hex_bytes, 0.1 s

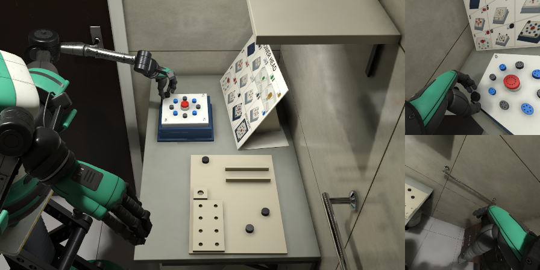R -146 607 435, 0 100 0, 98 0 -19, 96, tips 15 -12 123, 21 106 124, 4 106 125, -13 107 122, -28 104 102. L -128 1057 1346, 0 100 0, -53 0 -85, 33, tips 15 -23 125, 24 -71 126, 6 -70 125, -10 -40 66, -22 -39 60. Base. Camera 1154, 1 69 72, 100 -1 0

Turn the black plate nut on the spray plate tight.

8008008008008008000008008008008008008008008008008008008008008008008008008007F28025A0A94800800800800800800800800800800800800800800800800800800
